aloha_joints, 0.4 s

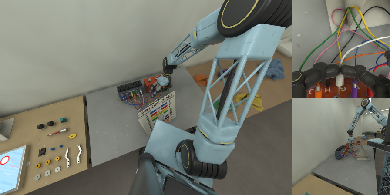R joints -17 35 16 119 -2 40 -101, 474 288 106, -26 0 -97, -68 72 18, 0, tips 0 -14 158, 30 97 176, 0 8 160, -30 96 176. Torso joints 584. Camera -1 230 866, 42 18 -89, 40 -92 0
[-0.302, 0.615, 0.282, 2.070, -0.041, 0.704, -1.757, 0.00, 0.000, -0.014, 0.158, 0.030, 0.097, 0.176, 0.000, 0.008, 0.160, -0.030, 0.096, 0.176, 0.584]

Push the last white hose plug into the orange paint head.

[-0.312, 0.641, 0.272, 2.072, -0.049, 0.670, -1.763, 0.00, 0.000, -0.009, 0.154, 0.030, 0.097, 0.176, 0.000, -0.001, 0.154, -0.030, 0.095, 0.176, 0.584]
